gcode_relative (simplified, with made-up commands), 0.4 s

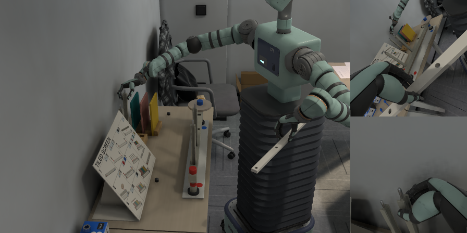R 717 -227 250, 41 74 -53, 88 -48 0, 15, tips 13 27 104, 20 55 104, 4 55 103. L 301 498 333, 0 0 -100, -54 84 0, 17, tips 12 -27 106, 18 -56 105, 4 -57 107. Base. Camera 1080 1546 1146, -28 -82 -49, -94 35 -4

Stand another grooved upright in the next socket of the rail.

T1 G91 G1 X-63.5 Y46.2 Z30.9 A0.2 B0.1 C1.0 S0.6
T2 G91 G1 X-0.3 Y-0.3 Z0.2 A0.0 B0.0 C0.0 S2.6
